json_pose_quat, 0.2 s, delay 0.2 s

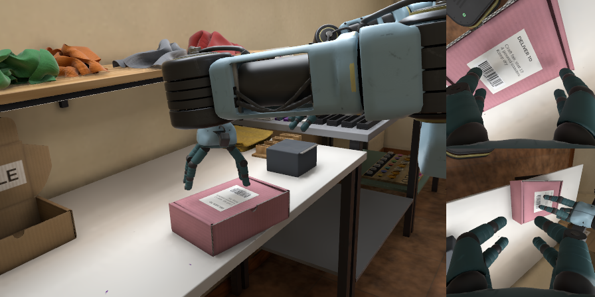R 460 -181 202, 12 58 -81, 16 79 59, 39, tips 18 -27 131, 19 28 131, -19 27 131, -19 -28 132. L 530 40 108, 4 5 -100, 65 76 7, 111, tips 19 64 131, 19 -64 131, -19 -65 131, -19 63 131. Base. Camera 7 653 428, 60 -74 -30, -79 -62 -5
{"right": {"position": [0.460, -0.181, 0.202], "rotation": [0.031, 0.095, 0.946, 0.308], "gripper": 0.039, "thumb": [0.018, -0.027, 0.131], "index": [0.019, 0.028, 0.131], "middle": [-0.019, 0.027, 0.131], "ring": [-0.019, -0.028, 0.132]}, "left": {"position": [0.530, 0.040, 0.108], "rotation": [0.012, 0.345, 0.938, 0.031], "gripper": 0.111, "thumb": [0.019, 0.064, 0.131], "index": [0.019, -0.064, 0.131], "middle": [-0.019, -0.065, 0.131], "ring": [-0.019, 0.063, 0.131]}, "base": [0.000, 0.000, 0.000]}

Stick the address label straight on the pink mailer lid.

{"right": {"position": [0.459, -0.180, 0.202], "thumb": [0.018, -0.028, 0.132], "middle": [-0.019, 0.028, 0.131]}, "left": {"position": [0.499, 0.122, 0.181], "rotation": [0.005, 0.174, 0.985, 0.010], "gripper": 0.112, "thumb": [0.019, 0.066, 0.131], "index": [0.019, -0.066, 0.131], "middle": [-0.019, -0.067, 0.131], "ring": [-0.019, 0.066, 0.131]}}
